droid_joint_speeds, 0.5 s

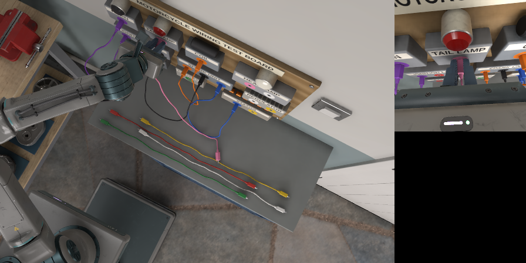R joints -57 54 -95 99 91 55 -55, 700 11 356, 74 -3 -67, -2 -100 1, 11. Torso joints 615. Base. Camera 397 -256 1335, 14 7 -99, 45 -89 0

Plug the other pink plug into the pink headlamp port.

[-0.02, -0.02, -0.02, 0.02, -0.02, 0.00, 0.00, 0.79, 0.000, -0.001, 0.000, 0.001]
